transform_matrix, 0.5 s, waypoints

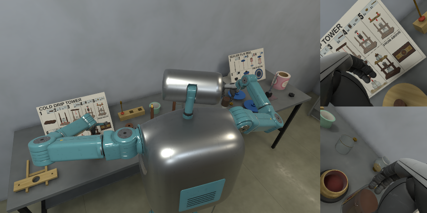R 465 -488 251, -1 0 -100, 97 26 0, 51, tips 15 11 124, 22 78 125, 5 78 125. L 438 409 180, 0 0 -100, -97 -23 0, 74, tips 15 -2 124, 22 -91 126, 4 -91 125. Base. Camera -454 262 1104, 72 -22 -65, -28 -96 2
right matrix: -0.256 0.967 -0.006 0.465 0.967 0.256 0.004 -0.488 0.006 -0.005 -1.000 0.251; gripper: 0.051; thumb: 0.015 0.011 0.124; index: 0.022 0.078 0.125; middle: 0.005 0.078 0.125
left matrix: 0.228 -0.974 0.001 0.438 -0.974 -0.228 -0.002 0.409 0.002 -0.001 -1.000 0.180; gripper: 0.074; thumb: 0.015 -0.002 0.124; index: 0.022 -0.091 0.126; middle: 0.004 -0.091 0.125
base: 0.000 0.000 0.000

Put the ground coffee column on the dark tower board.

right matrix: -0.256 0.967 -0.005 0.465 0.967 0.256 0.002 -0.487 0.003 -0.004 -1.000 0.252; gripper: 0.036; thumb: 0.016 0.026 0.123; index: 0.021 0.069 0.124; middle: 0.004 0.072 0.124
left matrix: 0.228 -0.974 0.002 0.438 -0.974 -0.228 -0.004 0.410 0.004 -0.001 -1.000 0.179; index: 0.022 -0.092 0.126
base: -0.026 0.125 0.127
